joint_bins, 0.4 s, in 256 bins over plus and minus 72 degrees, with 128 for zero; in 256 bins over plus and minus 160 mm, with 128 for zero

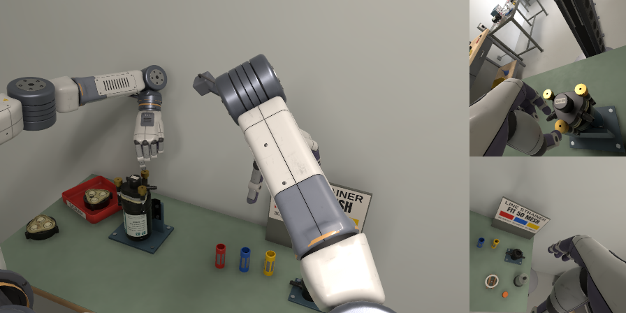R joints 104 53 -69 113 -101 98 -123, 514 -216 474, 0 0 -100, 100 0 0, 96, tips 15 -12 123, 21 106 124, 4 106 125, -13 107 122, -28 104 102. L joints 89 26 -97 32 126 -109 -125, 620 284 239, 0 0 -100, 69 72 0, 15, tips 16 -26 124, 15 -69 125, 7 -44 72, -10 -40 65, -21 -39 59. Torso joints 760. Camera 13 -544 875, 66 55 -52, 67 -74 6

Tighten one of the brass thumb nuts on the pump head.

128 128 128 128 128 128 128 255 128 128 128 128 128 128 128 128 128 128 128 128 128 128 128 127 147 134 158 133 154 169 42 128 128 128 128 128 128 127 128 129 128 128 128 128 128 128 128
